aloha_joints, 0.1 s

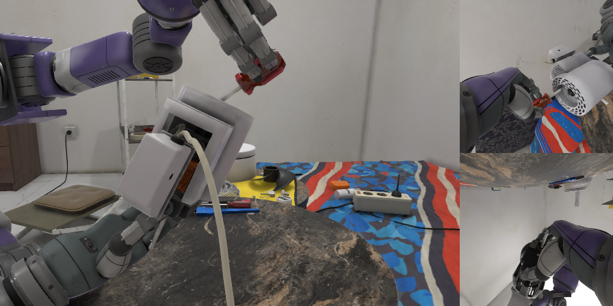R joints 83 1 -26 68 -52 53 -48, 702 108 241, 55 46 70, -41 88 -26, 75, tips 23 4 124, 21 95 125, 4 94 125, -13 93 122. L joints 150 29 -70 69 -110 82 150, 765 172 391, 39 45 -80, -59 79 16, 19, tips 16 -30 124, 24 -64 125, 6 -63 124, -10 -43 55. Torso joints 52. Camera 960 -124 375, -60 77 -23, 79 62 2
[2.625, 0.505, -1.214, 1.197, -1.919, 1.426, 2.611, 0.20, 0.016, -0.030, 0.124, 0.024, -0.064, 0.125, 0.006, -0.063, 0.124, -0.010, -0.043, 0.055, 1.451, 0.020, -0.459, 1.186, -0.906, 0.918, -0.842, 0.79, 0.023, 0.004, 0.124, 0.021, 0.095, 0.125, 0.004, 0.094, 0.125, -0.013, 0.093, 0.122, 0.052]

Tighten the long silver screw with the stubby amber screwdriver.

[2.642, 0.469, -1.227, 1.138, -1.921, 1.465, 2.623, 0.04, 0.017, -0.045, 0.119, 0.022, -0.055, 0.123, 0.006, -0.058, 0.122, -0.010, -0.043, 0.055, 1.453, 0.020, -0.459, 1.189, -0.906, 0.916, -0.841, 0.63, 0.019, 0.062, 0.106, 0.021, 0.057, 0.122, 0.004, 0.074, 0.123, -0.012, 0.084, 0.122, 0.052]
